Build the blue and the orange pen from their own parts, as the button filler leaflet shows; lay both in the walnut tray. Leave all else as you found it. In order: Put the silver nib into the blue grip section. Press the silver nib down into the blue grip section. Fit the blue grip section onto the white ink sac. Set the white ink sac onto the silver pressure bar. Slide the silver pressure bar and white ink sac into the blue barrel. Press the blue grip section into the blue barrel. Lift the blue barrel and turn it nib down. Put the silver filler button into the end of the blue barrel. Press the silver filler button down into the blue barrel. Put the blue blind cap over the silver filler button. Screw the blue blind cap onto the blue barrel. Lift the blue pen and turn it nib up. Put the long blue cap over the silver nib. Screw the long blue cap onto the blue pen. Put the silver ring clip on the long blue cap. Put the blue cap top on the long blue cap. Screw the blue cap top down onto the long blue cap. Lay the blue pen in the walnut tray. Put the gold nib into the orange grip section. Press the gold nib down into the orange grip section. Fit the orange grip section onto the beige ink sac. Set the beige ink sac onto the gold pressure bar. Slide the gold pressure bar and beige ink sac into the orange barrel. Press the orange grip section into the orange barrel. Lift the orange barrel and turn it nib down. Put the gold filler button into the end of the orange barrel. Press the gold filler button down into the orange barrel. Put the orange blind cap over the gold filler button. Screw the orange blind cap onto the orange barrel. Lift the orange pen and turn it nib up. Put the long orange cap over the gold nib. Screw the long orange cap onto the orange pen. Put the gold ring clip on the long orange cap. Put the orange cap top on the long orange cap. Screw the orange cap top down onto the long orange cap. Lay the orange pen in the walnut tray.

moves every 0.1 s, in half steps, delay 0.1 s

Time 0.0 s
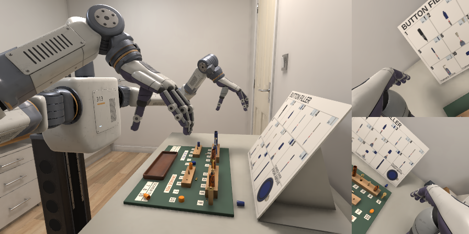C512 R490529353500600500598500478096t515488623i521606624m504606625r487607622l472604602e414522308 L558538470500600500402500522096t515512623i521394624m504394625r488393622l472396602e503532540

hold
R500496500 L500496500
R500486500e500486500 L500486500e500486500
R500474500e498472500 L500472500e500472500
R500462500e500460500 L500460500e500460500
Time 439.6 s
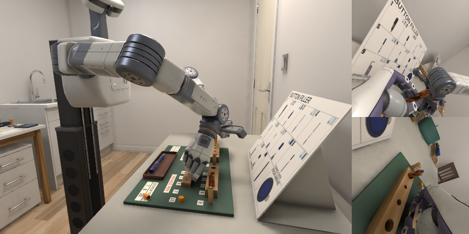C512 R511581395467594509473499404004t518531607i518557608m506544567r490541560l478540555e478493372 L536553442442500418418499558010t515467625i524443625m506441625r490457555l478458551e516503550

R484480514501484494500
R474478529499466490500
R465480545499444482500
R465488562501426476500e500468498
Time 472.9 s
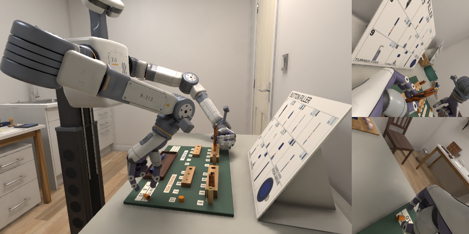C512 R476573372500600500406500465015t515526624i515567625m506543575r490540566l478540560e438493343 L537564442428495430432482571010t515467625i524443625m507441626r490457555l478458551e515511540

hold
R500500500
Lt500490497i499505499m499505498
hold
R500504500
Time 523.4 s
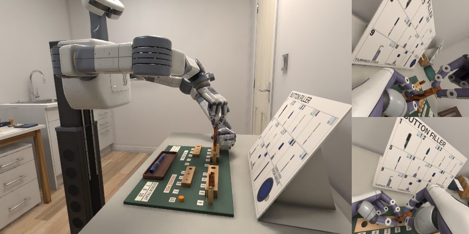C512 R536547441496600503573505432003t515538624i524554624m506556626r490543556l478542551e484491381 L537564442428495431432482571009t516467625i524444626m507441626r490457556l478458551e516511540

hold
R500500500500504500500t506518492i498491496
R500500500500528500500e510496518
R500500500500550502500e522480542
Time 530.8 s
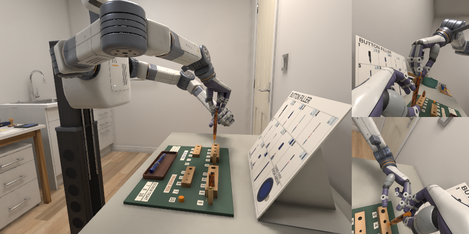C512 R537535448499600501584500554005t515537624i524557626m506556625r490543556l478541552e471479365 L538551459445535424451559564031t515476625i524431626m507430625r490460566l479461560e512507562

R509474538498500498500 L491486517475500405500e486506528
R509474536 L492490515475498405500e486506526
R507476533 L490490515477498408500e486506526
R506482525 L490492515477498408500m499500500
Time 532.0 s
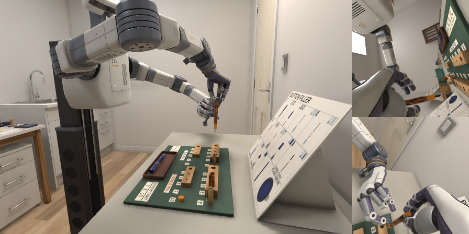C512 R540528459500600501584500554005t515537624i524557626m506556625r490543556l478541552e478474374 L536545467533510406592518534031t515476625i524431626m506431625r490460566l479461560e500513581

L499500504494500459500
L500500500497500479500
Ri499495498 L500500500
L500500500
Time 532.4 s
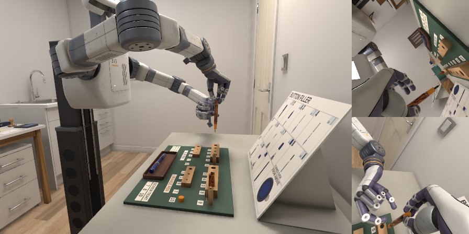C512 R540528459500600501584500554005t515537624i524557626m506556625r490543556l478541552e478474374 L536545467534500406594500534031t515476625i524431626m506431625r490460566l479461560e498514582

hold
L500500500500500500500
L500500498
L501502492495500503500
L504504484493500505500
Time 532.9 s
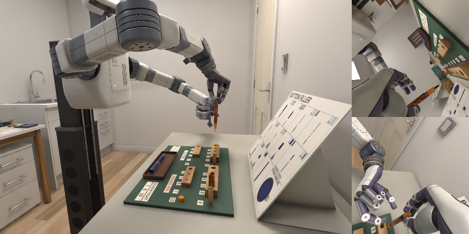C512 R540528459500600501584500554005t515537624i524556625m506556625r490543556l478541552e478474374 L536545467534500406594500534031t515476625i524431626m506431625r490460566l479461560e499515581

L505504479491500507500
L507502477491500507500
L507502477
L507500481
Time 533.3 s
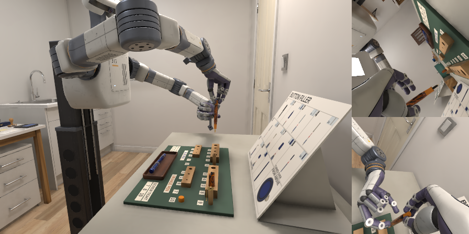C512 R540528459500600500584500554005t515537624i524556625m506556625r490543556l478541552e478474374 L537545463534496406594507534031t515476625i524431626m506431625r490460566l479461560e500518578

L504500486
L503500490
hold
hold
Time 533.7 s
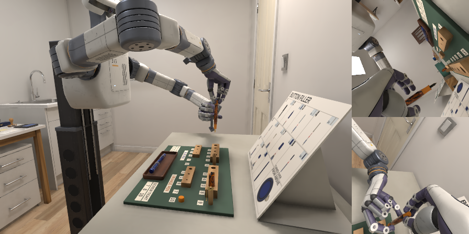C512 R540528459500600500584500554005t515537624i524556625m506556625r490543556l478541552e478474374 L538546460534496406594507534031t515476625i524431626m506431625r490460566l479461560e501519575

hold
Lt500494500i500506500m500505500
hold
Li500506500m500505500
Lt500495500i500506500m500505500
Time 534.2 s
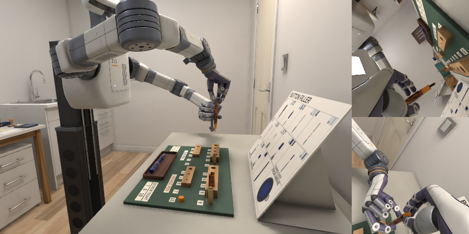C512 R540528459500600501584500554005t515537624i524556625m506556625r490543556l478541552e478474374 L538546460534496406594507534021t515471625i524436626m506435625r490460566l479461560e501519575

Lt500496500i500506500m501505500
Lt500495500i499506500m501505500
Lt500495500i499507500m500505500
Lt500500499i499501500m500506500
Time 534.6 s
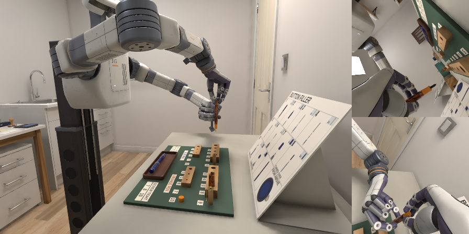C512 R540528459500600501584500554005t515537624i524556625m506556625r490543556l478541552e478474374 L538546460534496406594507534012t515468625i524442626m507441626r490460566l479461560e501519575

Lt500494498i499504498m500502499
Lt501484495i499507497m499505497r500500498l500500498
Lt502476492i498511496m499508495r500500497
Lt503475491i498512496m499510495l501500497
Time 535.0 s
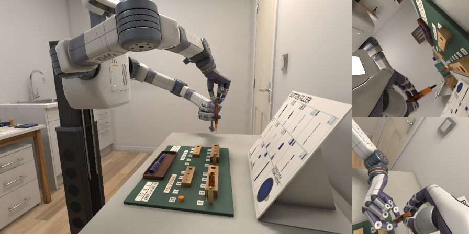C512 R540528459500600501584500554005t515537624i524556625m506556625r490543556l478541552e478474374 L538546460534496406594507534009t515466624i524442626m506442625r490460564l479461558e501519575

Li497513495r500500497
Lr500500497l501500498
Lr500500497l500500498
Li498513495r500500497l500500498
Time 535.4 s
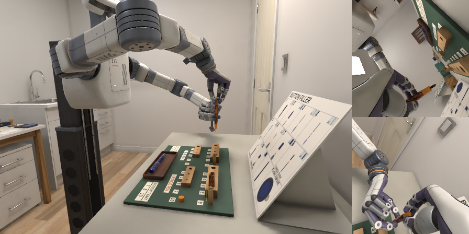C512 R540528459500600501584500554005t515537624i524556625m506556625r490543556l478541552e478474374 L538546460534496406594507534009t515466624i523443626m506442625r490460561l479460556e501519575

hold
Rt500505499i499496499m500497499 Lr500499497l500499498
Rt500502500i500499500m500499500
Rt500499500i500501500m500501500
Rt500497500i500504500m500503500 Lr499499499l500499498
Rt500495500i500505500m500505500
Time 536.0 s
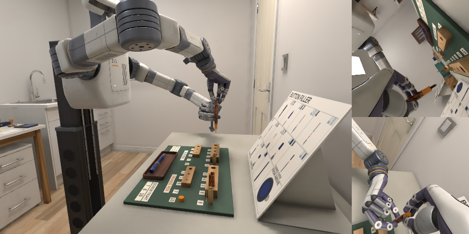C512 R540528459500600501584500554007t515535625i524557626m506556626r490543556l478541552e478474374 L538546460534496406594507534009t515466625i524443626m506442625r491459558l479459553e501519575

Rt500490500i500511500m500512500r500499502l500500502
Rt500493500i500508500m500509500r500498506l500500503 Lt502476491r500499499
Rr500498506l500499504
Ri500501500m500501500r500499503l501498505
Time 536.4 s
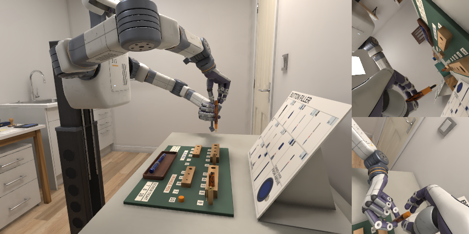C512 R540528459500600501584500554025t515527625i524566625m506567625r490542559l478541553e478474374 L538546460534496406594507534009t515466625i524443626m506442625r490459557l478459551e501519575

Rr500500502l501498503
Rr500500502l501499503
Rl500500502
Rr500500502
Rr500500502l500500501
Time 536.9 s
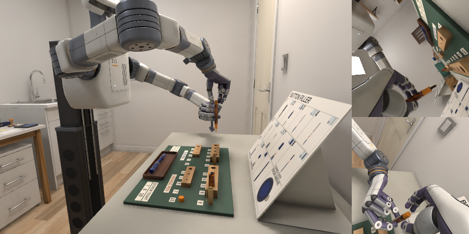C512 R540528459500600501584500554027t515526625i524567625m506568625r490541564l479539559e478474374 L538546460534496406594507534009t515466624i524443626m506442625r490458556l478459551e501519575

R500498500
R500492500
R500482500
R499470496
R495462489500498500500 L500500500500500502500
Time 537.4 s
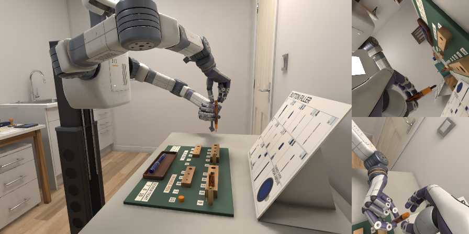C512 R540526459500600501584500554027t515526625i524567625m506568625r490540566l479539560e478473374 L539546460534496406594507534009t515466624i524443626m506442625r490458556l478459551e501519575

R488472468498492500500 L500498500501500510500
R481492447498486500500e466502457 L500498500503502521500
R476522428500478500500e452518441 L500496498508502542500
R473552421502470502500 L502494498511504564500
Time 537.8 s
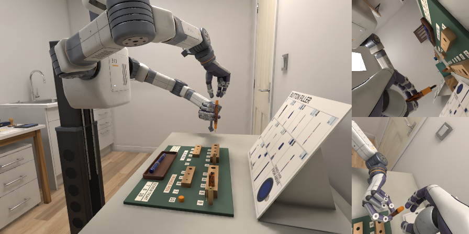C512 R537521451501600500580500560027t515526625i524567625m506568625r490540566l479539560e471473365 L539546460534501406593517534009t515466624i524443626m506442625r490458556l478459551e502518575

R474578428500466502500 L502494498513504581500
R480592443500466500500 L506494499514504587500e514480490
R486600460500468500500 L506496501515504591500
R490600472500470500500 L508494501515504591500
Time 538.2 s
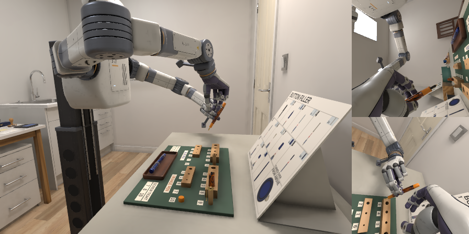C512 R532538437500600500564500577027t515526625i524567625m506568625r490540566l479539560e463486356 L539545460522528407570562535009t515466624i524443626m506442625r490458556l478459551e504514573

R492590483500476500500 L506496499515504591500
R497576490500484500500 L506496499515504591500
R499552496500492500500e503520505 L508498499515502589500e511482492
R498532500 L508502501515500589500e511480494
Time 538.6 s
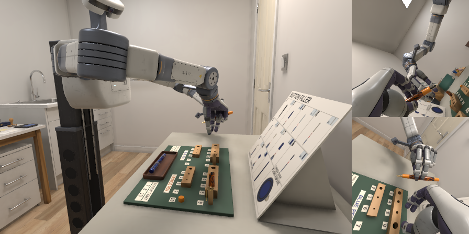C512 R531555434500600500552500586027t515526625i524567625m506568625r490540566l479539560e462494356 L539545460495544411519588543009t515466624i524443626m506442625r490458556l478459551e506511571

R500514500 L508506501515500591500t504477491m499511495r500499499
L506514499513500591500
L506522499513500591500
L506530499513500591500
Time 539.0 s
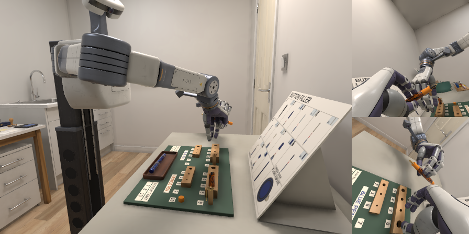C512 R531558434500600500551500586027t515526625i524567625m506568625r490540566l479539560e462495356 L540546460469542415469580551009t515466624i524443626m505442625r490457556l478459551e508509570

L506532499513500591500e509494483
L504534499511500591500e511492479
L504532501512498587500
L502532500511500580500
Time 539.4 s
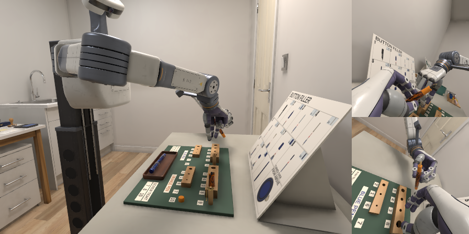C512 R531558434500600500551500586027t515526625i524567625m506568625r490540566l479539560e462495356 L540553460445517418425533557009t515466624i524443626m505442625r490457556l478459551e510508565

L502522500509500562500
L502516500506500541500
L500506500503500519500
L498504500501500506500
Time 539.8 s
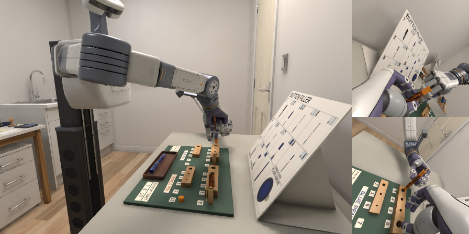C512 R531558434500600500551500586027t515526625i524567625m506568625r490540566l479539560e462495356 L540557460442500418418499558009t515466624i524443626m505442625r490457556l478459551e511508563

L500500500
hold
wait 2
Lt502477491i497514495
L500502500
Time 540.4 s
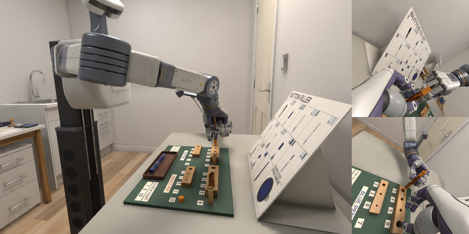C512 R531558434500600500551500586027t515526625i524567625m506568625r490540566l479539560e462495356 L540557460442498418418497558009t515466624i524443626m505442625r490457556l478459551e511508563

hold
L500502498
L502502498
hold
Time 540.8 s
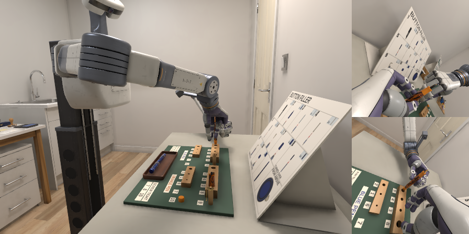C512 R531558434500600500551500586027t515526625i524567625m506568625r490540566l479539560e462495356 L540557460442498418418497558009t515466624i523443626m505442625r490457556l478459551e511508563

hold
hold
L498500500
hold
hold
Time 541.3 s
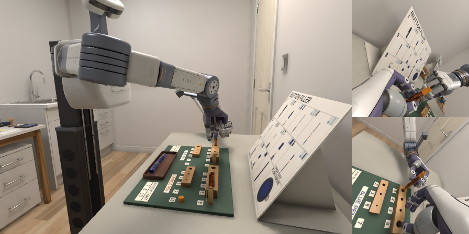C512 R531558434500600500551500586027t515526625i524567625m506568625r490540566l479539560e462495356 L540558460442498418418497558009t515466624i523443626m505442625r490457556l478459551e511508563

L498500500
hold
L498500498
hold
hold
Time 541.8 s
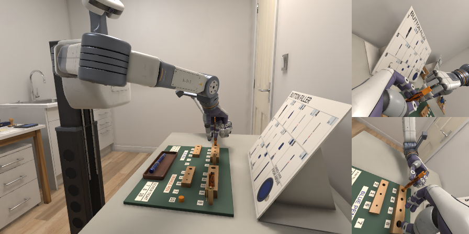C512 R531558434500600500551500586027t515526625i524567625m506568625r490540566l479539560e462495356 L540558460442498418418497558009t515466624i523443626m505442625r490457556l478459551e511508563

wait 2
L500502500
L502504500
L502506500t501477491i498514494
L500508500
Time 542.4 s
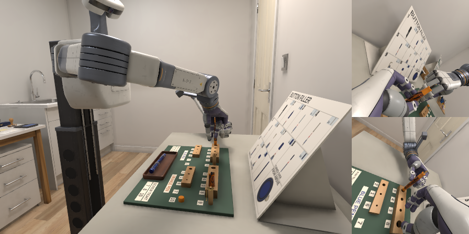C512 R531558434500600500551500586027t515526625i524567625m506568625r490540566l479539560e462495356 L540558460442498418418497558009t515466624i523443626m505442625r490457556l478459551e511509563

L500510502
L500510502
L500508500
L500508500
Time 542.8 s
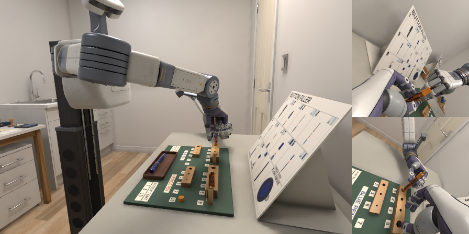C512 R531558434500600500551500586027t515526625i524567625m506568625r490540566l479539560e462495356 L540559460442498418418497558009t514466624i523443626m505442625r490457556l478459551e511510562

hold
hold
hold
L498504500
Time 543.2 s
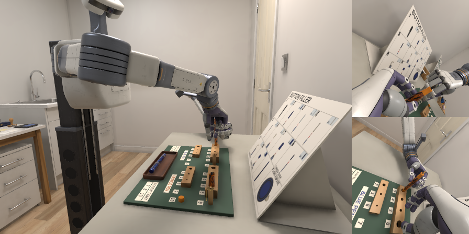C512 R530558434500600500551500586027t515526625i524567625m506568625r490540566l479539560e462495356 L540559460442498418418497558009t514466624i523443626m505442625r490457556l478459551e511510562

L498500500
L500496500
L500492500
L500490500
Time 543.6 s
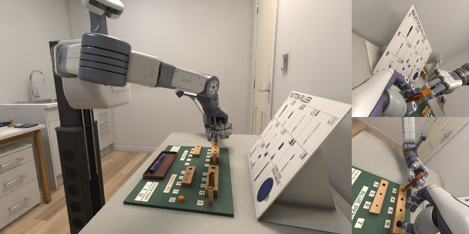C512 R531558434500600500551500586027t515526625i524567625m506568625r490540566l479539560e462495356 L540559460442498418418497558009t513466624i523443626m505442625r490457556l478459551e511509563

L500490500
hold
hold
hold
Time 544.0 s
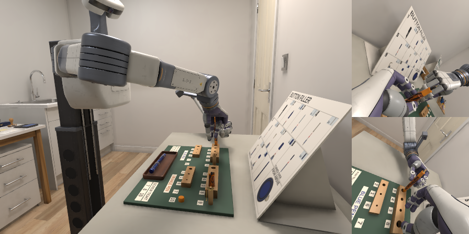C512 R531558434500600500551500586027t515526625i524567625m506568625r490540566l479539560e462495356 L540558460442498418418497558009t513466624i523443626m505442625r490457556l478459551e511508563

L500500500502500500500
L500500502502500502500t504477492
L500500502501500504500
L500500502503500505500
L502498502503500505500
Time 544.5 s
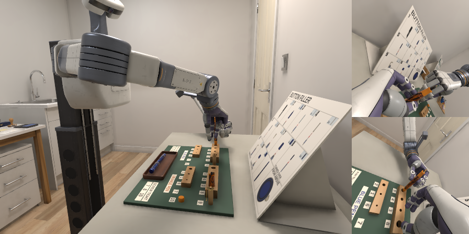C512 R531558434500600500551500586027t515526625i524567625m506568625r490540566l479539560e462495356 L540558460442498418418495558009t514466625i523444626m505442625r490457556l478459551e511508563

hold
L500500500
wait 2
L500502500
hold
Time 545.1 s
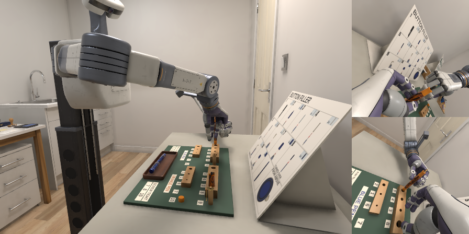C512 R531558434500600500551500586027t515526625i524567625m506568625r490540566l479539560e462495356 L540557460442498418419492558009t514466625i523444626m505442625r490457556l478459551e511507564

L500504498
L500508498
L500510498
L500510500
